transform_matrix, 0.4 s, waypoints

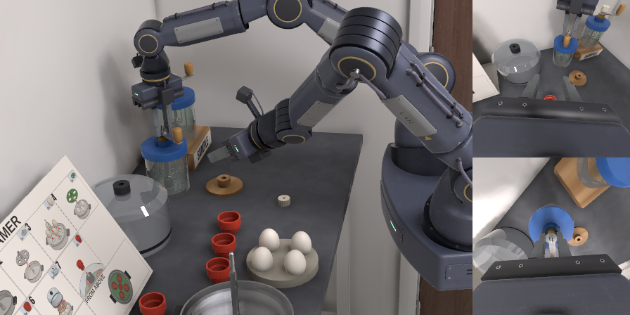R 653 -281 164, 0 0 -100, -80 -60 0, 22. L 511 -71 202, 63 -57 -53, -67 -74 0, 46. Base. Camera 479 1388 951, 0 -89 -47, -100 3 -7
right matrix: 0.595 -0.803 -0.001 0.653 -0.803 -0.595 0.001 -0.281 -0.002 0.000 -1.000 0.164; gripper: 0.022
left matrix: 0.392 -0.673 0.627 0.511 -0.358 -0.739 -0.570 -0.071 0.847 -0.001 -0.531 0.202; gripper: 0.046
base: 0.000 0.000 0.000

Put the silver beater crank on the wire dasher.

right gripper: 0.040
